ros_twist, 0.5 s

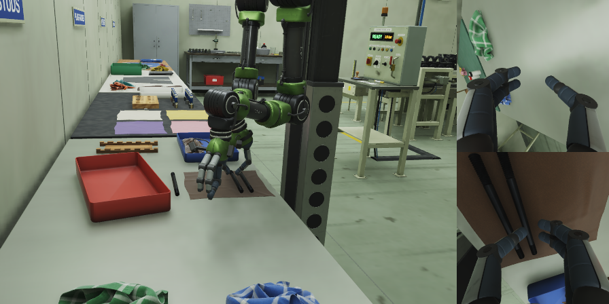R 225 165 862, 15 -4 -99, 97 -17 16, 17, tips 0 -18 145, 12 17 146, -12 16 147. L 362 475 920, 32 56 -77, -38 -67 -64, 40, tips 0 29 145, 12 -28 146, -12 -28 146. Base. Camera 526 1438 1316, -21 -94 -29, -98 21 4

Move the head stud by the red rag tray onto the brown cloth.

right_twist: {linear: {x: 0.095, y: -0.165, z: 0.007}, angular: {x: -0.05, y: -0.21, z: -0.47}}
right_gripper: {position: 0.017}
right_thumb: {thumb_x: 0.000, thumb_y: 0.000, thumb_z: 0.000}
right_index: {index_x: 0.000, index_y: 0.000, index_z: 0.000}
right_middle: {middle_x: 0.000, middle_y: 0.000, middle_z: 0.000}
left_twist: {linear: {x: 0.000, y: 0.000, z: 0.000}, angular: {x: 0.00, y: 0.00, z: 0.00}}
left_gripper: {position: 0.040}
left_thumb: {thumb_x: 0.000, thumb_y: 0.000, thumb_z: 0.000}
left_index: {index_x: 0.000, index_y: 0.000, index_z: 0.000}
left_middle: {middle_x: 0.000, middle_y: 0.000, middle_z: 0.000}
cmd_vel: {linear: {x: 0.000, y: 0.000}, angular: {z: 0.000}}
